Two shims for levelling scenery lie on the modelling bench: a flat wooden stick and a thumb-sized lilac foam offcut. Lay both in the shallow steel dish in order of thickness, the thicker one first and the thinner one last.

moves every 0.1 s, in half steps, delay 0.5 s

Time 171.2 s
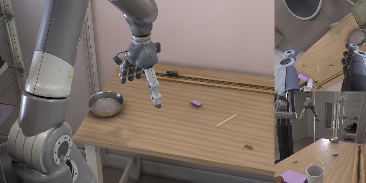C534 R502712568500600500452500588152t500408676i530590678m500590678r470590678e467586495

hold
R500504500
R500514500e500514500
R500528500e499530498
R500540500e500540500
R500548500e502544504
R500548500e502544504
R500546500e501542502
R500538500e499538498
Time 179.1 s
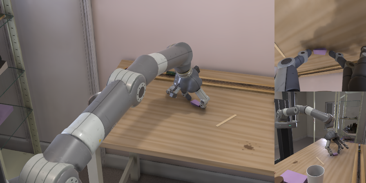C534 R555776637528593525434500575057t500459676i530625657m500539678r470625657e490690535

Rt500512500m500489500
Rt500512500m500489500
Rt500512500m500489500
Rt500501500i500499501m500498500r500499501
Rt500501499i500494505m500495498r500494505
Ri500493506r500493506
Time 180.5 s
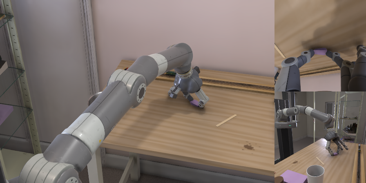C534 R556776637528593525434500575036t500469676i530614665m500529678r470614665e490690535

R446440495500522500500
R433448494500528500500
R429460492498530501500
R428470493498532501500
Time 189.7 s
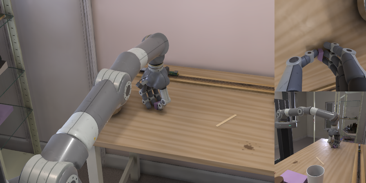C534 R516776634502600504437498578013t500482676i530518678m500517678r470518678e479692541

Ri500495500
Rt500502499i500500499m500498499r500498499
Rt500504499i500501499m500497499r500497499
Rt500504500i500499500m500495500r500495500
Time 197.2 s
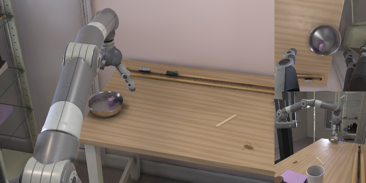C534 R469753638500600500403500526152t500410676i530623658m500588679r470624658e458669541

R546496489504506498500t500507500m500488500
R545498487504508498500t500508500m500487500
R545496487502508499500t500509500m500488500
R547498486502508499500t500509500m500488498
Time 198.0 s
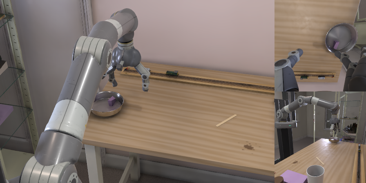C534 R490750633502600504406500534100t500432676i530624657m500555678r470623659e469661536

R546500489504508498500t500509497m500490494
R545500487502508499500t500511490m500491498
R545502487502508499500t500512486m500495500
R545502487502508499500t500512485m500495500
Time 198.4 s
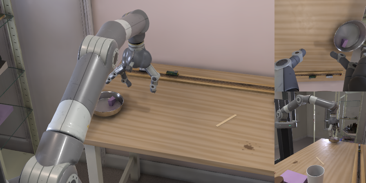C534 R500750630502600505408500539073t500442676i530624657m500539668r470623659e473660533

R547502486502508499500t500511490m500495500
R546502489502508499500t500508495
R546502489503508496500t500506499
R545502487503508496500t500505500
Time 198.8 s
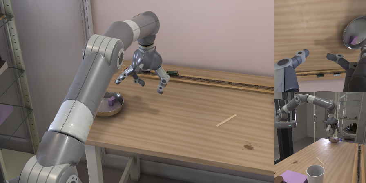C534 R510750627503600507411500545047t500456670i530624657m500526660r470623659e477659531

R545502487502508499500t500508501
R548504488502508499500t500506500
R546506489502508499500t500505500
R545504487504508498500t500500499i500498502m500497499r500500499
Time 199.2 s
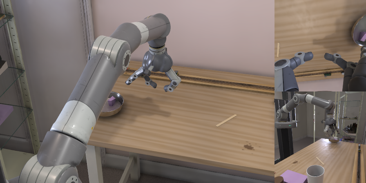C534 R519751625504600508413500550031t500468657i530624657m500522660r470623659e481659530

R545504487504508498500t500501500i500501500m500500501r500502498
R546504489501508497500i500499501m500498499r500501499
R546506489501508497500i500501499m500501500r500503497
R545508487504508498500m500501500r500505496
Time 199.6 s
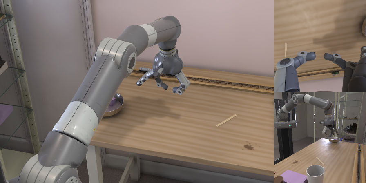C534 R530752622506599509417500555023t500475658i530624657m500521660r470623659e485660529

R545508487504508498500i500501499
R545508487501508497500r500504496
R544510490501508497500r500501499
R543512488502508499500
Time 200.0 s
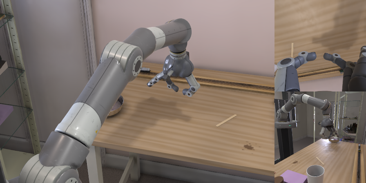C534 R540752620508599510420500560020t500476658i530624657m500520660r470621660e489663528

R545510487504508498500
R545514487503508496500
R544514490501508497500
R543516488502508499500
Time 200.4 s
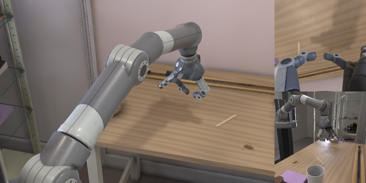C534 R551755617510599511425500566020t500477658i530624657m500520660r470625657e494667527

R541518489502508499500
R540520490503508496500
R540524490503506496500
R540526490501506497500
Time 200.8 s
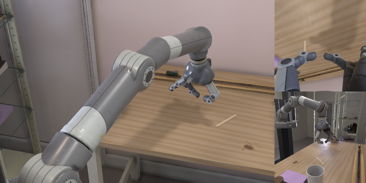C534 R561757614512599512429500570020t500477658i530624657m500520660r470625657e498672526

R536528492502506499500
R531534494502504499500
R526538494501504497500
R520542495
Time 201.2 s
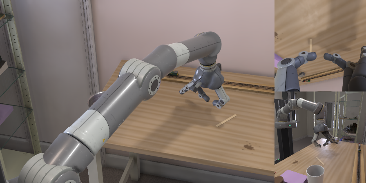C534 R569761612514598512433500574020t500477658i530624657m500520660r470625657e501677525

R513542496502502499500
R508538498
R504530500
R501520502
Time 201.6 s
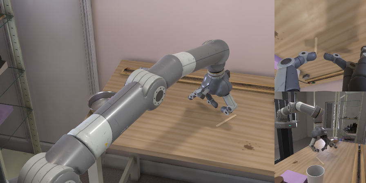C534 R577769610515598513436500577020t500477658i530624657m500520660r470625657e505689525

R500508500
hold
hold
hold
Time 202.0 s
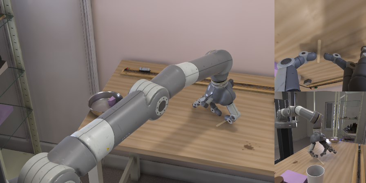C534 R580777609516598513437500578020t500477658i530624657m500520660r470625657e506694525

hold
hold
R501502497
R504504494
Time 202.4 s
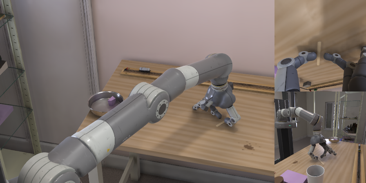C534 R580779609516598513437500578020t500477658i530624657m500520660r470625657e506696525

R504506494500502500500
R501508497
hold
R500502500
Rt500504500m500496500
Rt500505500
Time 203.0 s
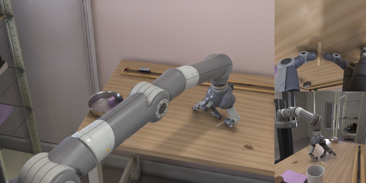C534 R580780608516598513437500578020t500477658i530624657m500520660r470625657e506696525

Rt500505500m500495500
Rt500504500m500495500
Rt500503500m500495500
Rt500503500m500495500
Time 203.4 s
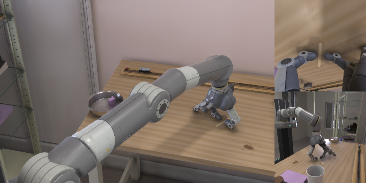C534 R580781608516598513438500578020t500477658i530625656m500520660r470625657e507696525

Rt500504500m500495500
Rt500504500m500495500
Rt500505499m500496500
Rt500501499i500498502m500497498r500499501
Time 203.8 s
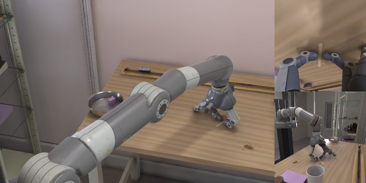C534 R580781608516598513438500578009t500482658i530625656m500514660r470625657e507696525

Rt500502497i500494505m500495496r500494505
Ri500493506r500493506
Rt500504498i500493506m500493497r500492506
Ri500492506m500494497r500492506
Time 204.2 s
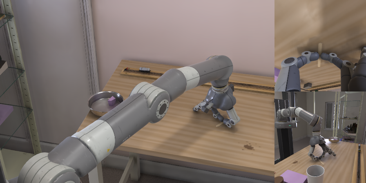C534 R580781608516598513438500578003t500485659i530625656m500511661r470625657e507696525

R502502499r500492506
Ri500492506r500492505
Ri500492506r500492505
Rt500503498i500495504m500495497r500496503
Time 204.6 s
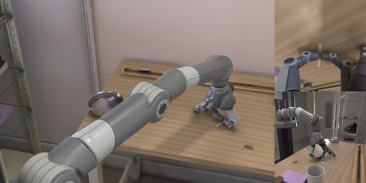C534 R580781608516598513438499578003t500484658i530623658m500510660r470619662e507696525

R502502499t500501499i500498501m500498499r500502499
R502500499t500499500i500501500m500501500r500505497
R502498499t500498500m500502500
R500496500t500496500i500499501m500504500
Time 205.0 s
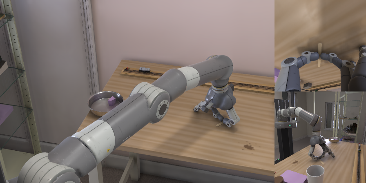C534 R580781608515598514438499578002t500484659i530621660m500510660r470609669e507696524

R500494500t500495500i500499500m500505500
R500494500t500494500i500501499m500509500r500507495
R500496500i500503498r500510492
R500496500i500503498r500510492
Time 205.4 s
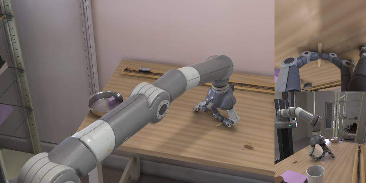C534 R580781608516598514438499578003t500484659i530622659m500510660r470610668e507696524

Rr500507494
hold
Rr500502498
Rt500500499
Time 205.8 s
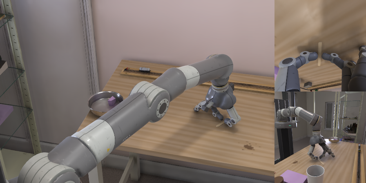C534 R580780608516598513438500578016t500479659i530623659m500518660r470615665e506695525

Rr500501499
hold
hold
R500508500500498500500
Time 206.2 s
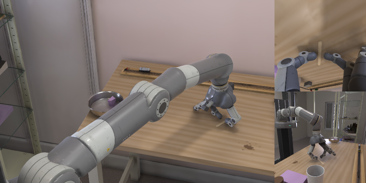C534 R580779608516598513438500578021t500477658i530624657m500521660r470624658e506695525

R502514499t500504500m500495499
R502510499500498500500t500505500
Rm500495500
R499502498t500504500m500495500
Rm500495500
Rt500503500m500495500
Rt500504500m500495500
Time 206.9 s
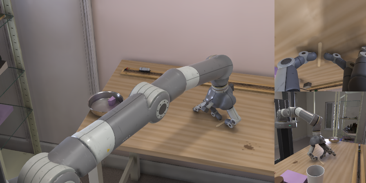C534 R581781608516598513437500578017t500479658i530625657m500519660r470624657e507697524

Rt500504500m500495500
Rt500501500m500499500
Rt500501499m500497498r500499501
Rt500502498i500495505m500495496r500493506
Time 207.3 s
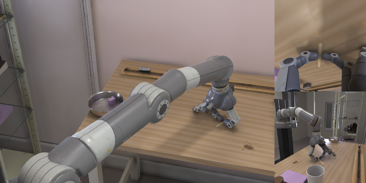C534 R581781608516598513437499578008t500483658i530625656m500513660r470624657e507696524

Ri500491508
Rt500503498i500490508m500494497r500492506
Ri500489509r500492506
Rt500504498r500492506
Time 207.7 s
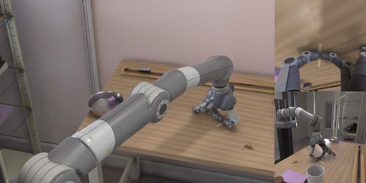C534 R581781608516598513437500578003t500485658i530625657m500510661r470624657e507696524

R504504498i500492506r500492505
R504498498m500495498r500492505
R501488497
R496472500496502497500t500503498r500495503
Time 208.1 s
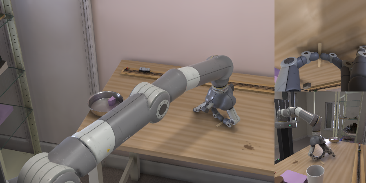C534 R580781608515598514437499578003t500484658i530621660m500510660r470616664e507696524

R486454502496504497500r500497501
R470438508498508496500i500504497r500499500
R454430511499514498500
R436438515500520500500
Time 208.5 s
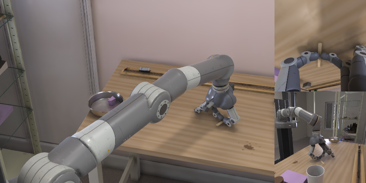C534 R580780608515598514437498577003t500484658i530614666m500510661r470606670e507696524

R426448518500524500500
R417456517498528501500
R414464519498528501500i500505496r500501500
R413474522498528501500
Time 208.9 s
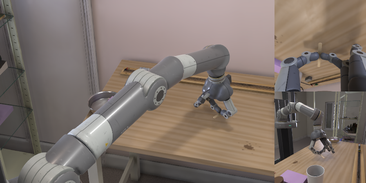C534 R576769609517598513441500581003t500484658i530608670m500510661r470603672e504685525

R412480520498530501500
R410486521500530500500
R408488522500528500500
R408490522498528501500
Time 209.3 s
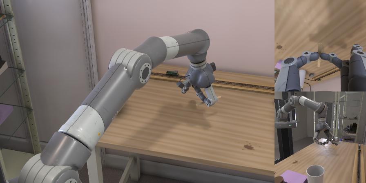C534 R557757614519598509460500592003t500484658i530608670m500510661r470604672e491665528

R408492522498528501500
R410496521500528500500
R408498520500528500500
R408500522498528501500
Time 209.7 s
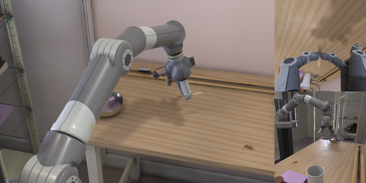C534 R539754618521598505479499598003t500484658i530608670m500510661r470604672e481660530

R408504522498528501500
R408506522500528500500
R408504522500528500500
R408508522500528500500
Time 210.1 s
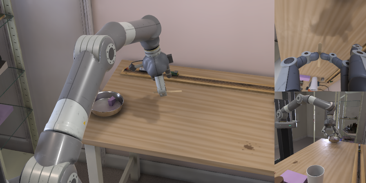C534 R517752624521598500504500600003t500484658i530608670m500510661r470604672e466659535

R410510521500528500500
R410512521501526502500
R410516521501524502500
R410520521498522501500
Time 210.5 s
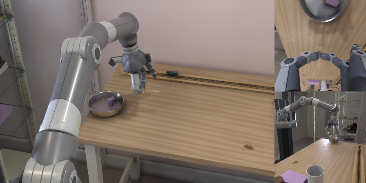C534 R496753629521598495526500597003t500484658i530608670m500510661r470604672e456664540

R413524522498518501500
R432528515500512500500
R455528508
R478516506
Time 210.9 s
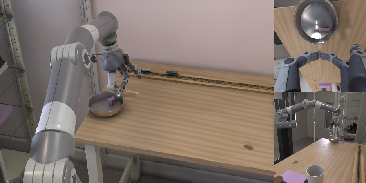C534 R478755633519598491543500590003t500484658i530608670m500510661r470604672e449670542

R495506503501500502500
hold
hold
hold
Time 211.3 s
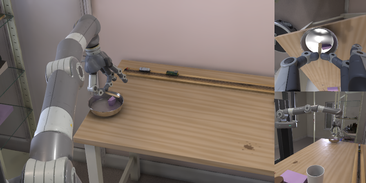C534 R460761637518598488554500584003t500484658i530608670m500510661r470604672e442686547

R500516500m500495497r500501499
R500534500t500502499i500507495r500502499
R500544500m500496497r500503498
R500544500i500507495r500503498
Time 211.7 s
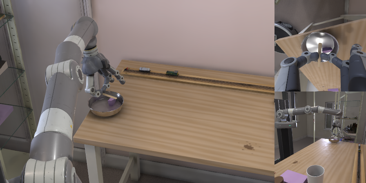C534 R460762637518598489554500584003t500484658i530608670m500510661r470604672e442687547

R502536499i500506495m500496498r500503498
R502532499r500503498
R501524502i500505496r500503498
R500516500m500497498r500503498
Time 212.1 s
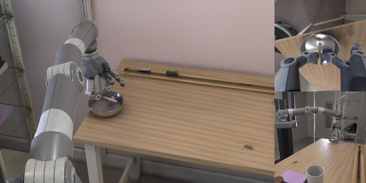C534 R460769637517598488554500584003t500484658i530610669m500510660r470606671e442690547

R500508500
Ri500505496r500502499
hold
hold
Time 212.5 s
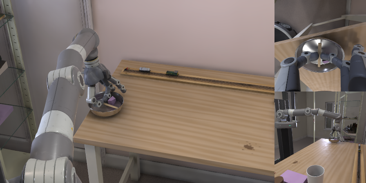C534 R460776638517598489554500584003t500484658i530611668m500510660r470609668e443694548

Rt500501499i500502498m500498499
Rt500499500i500501500m500499500r500499500
Rt500498500i500501500m500502500
Rt500497500m500503500
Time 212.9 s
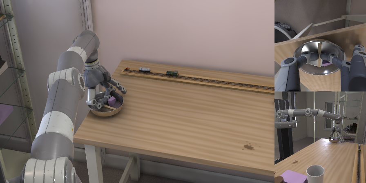C534 R460777638517598489554500584003t500484658i530613667m500510660r470612667e443695548

Rt500497500i500504497m500507500r500505497
Ri500507494r500508495
Rt500500499i500506495r500509493
Ri500508493r500507494
R500488500i500509492r500505495
